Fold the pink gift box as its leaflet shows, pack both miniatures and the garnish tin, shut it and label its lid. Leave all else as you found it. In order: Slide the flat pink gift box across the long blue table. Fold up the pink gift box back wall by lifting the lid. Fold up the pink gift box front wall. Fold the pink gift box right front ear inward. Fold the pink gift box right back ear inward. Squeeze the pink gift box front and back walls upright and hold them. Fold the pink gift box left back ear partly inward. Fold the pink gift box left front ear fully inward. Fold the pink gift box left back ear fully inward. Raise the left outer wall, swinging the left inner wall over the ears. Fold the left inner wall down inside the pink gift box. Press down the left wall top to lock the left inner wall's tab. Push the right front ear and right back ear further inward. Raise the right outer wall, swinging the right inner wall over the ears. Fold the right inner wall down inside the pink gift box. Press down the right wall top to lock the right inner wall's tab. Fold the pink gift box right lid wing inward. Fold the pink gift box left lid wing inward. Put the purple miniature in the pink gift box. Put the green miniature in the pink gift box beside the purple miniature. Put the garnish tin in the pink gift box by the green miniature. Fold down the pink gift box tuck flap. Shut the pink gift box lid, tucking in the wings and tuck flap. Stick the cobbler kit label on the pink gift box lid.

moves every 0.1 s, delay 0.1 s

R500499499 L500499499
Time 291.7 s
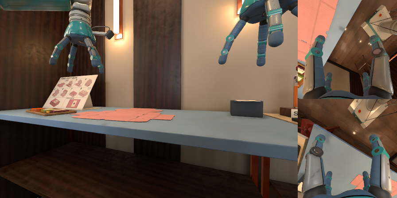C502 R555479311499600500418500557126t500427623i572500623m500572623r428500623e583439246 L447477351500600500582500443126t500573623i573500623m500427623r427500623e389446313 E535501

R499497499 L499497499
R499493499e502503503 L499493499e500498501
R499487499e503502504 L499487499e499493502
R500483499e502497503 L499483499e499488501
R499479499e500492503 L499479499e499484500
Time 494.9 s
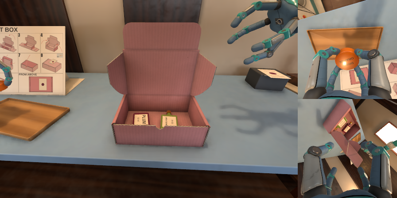C532 R555511333418557504443418503086t500450623i550500623m500549623r450500623e628488264 L387539334499600501413500451051t500531623i532500624m500467624r468500624e364477265 E502531

L549477498500497500500e511494515
L549477498500497499500e513494517
L549476498500497499500e515495518
L549477497500497500500
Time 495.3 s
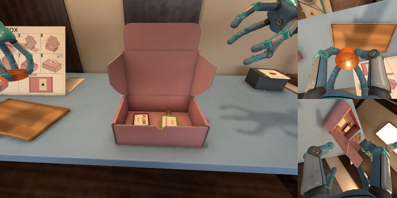C532 R555511333418557504443418503086t500450623i550500623m500549623r450500623e628489264 L411528334499600500416500446051t500531623i532500624m500467624r468500624e371474273 E502531

L549476498500497500500
L549477498500497499500
L549476498500496499500
L548476498500496500500
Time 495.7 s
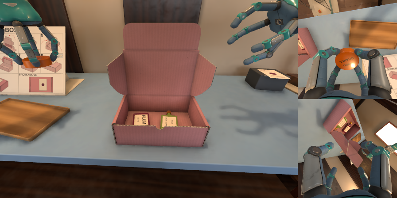C532 R555511333418557504443418503086t500450623i550500623m500549623r450500623e628489264 L429520333499600501418500443051t500531623i532500624m500467624r468500624e378473280 E502531

L548477497500497500500
L549480495499497499500
L550483493499497499500
L551489489500497500500e534492517
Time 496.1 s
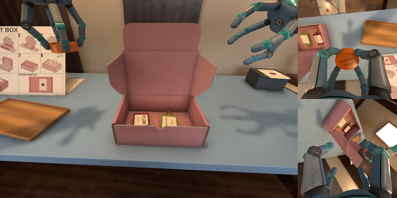C532 R555511333418557504443418503086t500450623i550500623m500549623r450500623e628489264 L453511332500600500421500438051t500531623i532500624m500467624r468500624e395469291 E502531

L551494486501497500500
L551497483500497500500
L551498483500497500500
L551502483500496499500
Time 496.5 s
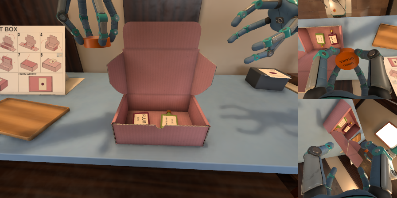C532 R555510333418557504443418503086t500450623i550500623m500549623r450500623e628488265 L475509326499600500424499435051t500531623i532500624m500467624r468500624e411467297 E502531

L550506485500497499500
L546516489500498500500
L543526494
L539534497
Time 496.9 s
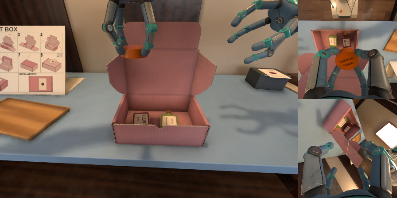C532 R555510333418557504443418503086t500450623i550500623m500549623r450500623e628488265 L496516321499600500427499432051t500531623i532500624m500467624r468500624e428471299 E502531

L536538499
L534539500
L532536500
L520522500
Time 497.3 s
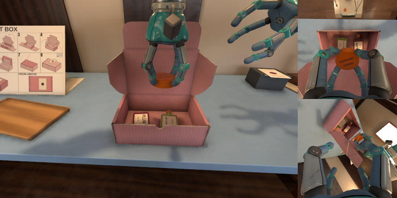C532 R555510333418557504443418503086t500450623i550500623m500549623r450500623e628488264 L511533321499600500426499432051t500531623i532500624m500467624r468500624e443479298 E502531

hold
hold
hold
hold
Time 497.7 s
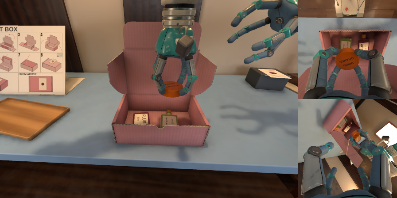C532 R555510333418557504443418503086t500450623i550500623m500549623r450500623e628488264 L513535321499600500426500432051t500531623i532500624m500467624r468500624e445480297 E502531

hold
L501516502
L502534505
L503542506e510519494
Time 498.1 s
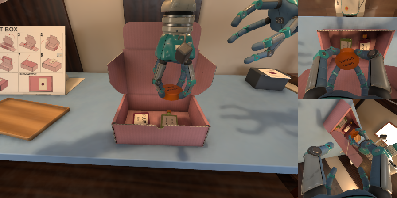C532 R555510333418557504443418503086t500450623i550500623m500549623r450500623e628488265 L513540322499600500426500432051t500531623i532500624m500467624r468500624e445482297 E502531

L503540507e511517493
L502535505
L501529502
L500519500
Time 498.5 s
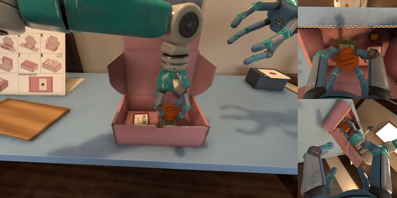C532 R555511333418557504443418503086t500450623i550500623m500549623r450500623e628488264 L514557325499600500426499432051t500531623i532500624m500467624r468500624e449490294 E502531

L499512499
L500506499
hold
hold
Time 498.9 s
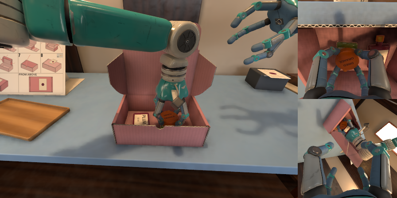C532 R555511333418557504443418503086t500450623i550500623m500549623r450500623e628488264 L514562325499600501426500432051t500531623i532500624m500467624r468500624e451494292 E502531

hold
L500500499
L500501499
hold
Lt500498501i496500499m500506499r504500499
